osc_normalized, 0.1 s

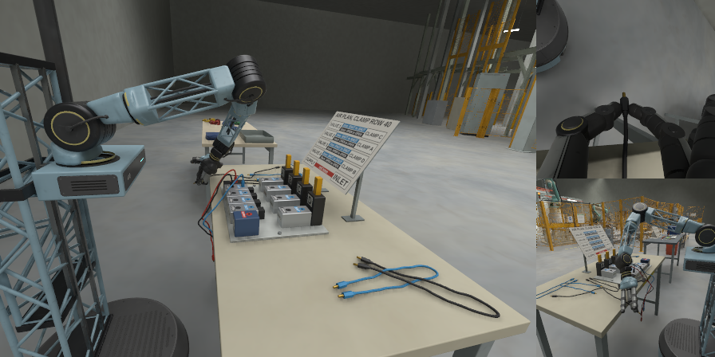R 386 474 844, -43 41 -80, -10 86 50, 7, tips 0 -17 175, 30 123 159, 0 13 178, -30 120 161. Base. Camera 377 -852 1309, 27 91 -32, 96 -27 5

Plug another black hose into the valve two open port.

[0.000, 0.000, 0.000, 0.000, 0.000, 0.000, 1.00, 0.000, 0.014, -0.010, 0.000, -0.018, 0.014, 0.000, -0.017, -0.016, 0.000, -0.020, 0.017, 0.000, 0.000, 0.000]
